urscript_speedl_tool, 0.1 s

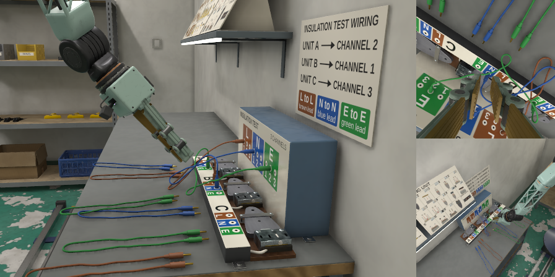R -67 260 903, 64 76 11, -46 27 85, 20. Base. Camera 404, 0 24 97, 100 -1 0

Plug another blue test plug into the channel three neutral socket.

speedl(in_tool([0.075, -0.001, -0.020, 0.13, -0.14, -1.83]), a=5)
rq_move(225)
set_base([0.000, 0.000, 0.00])
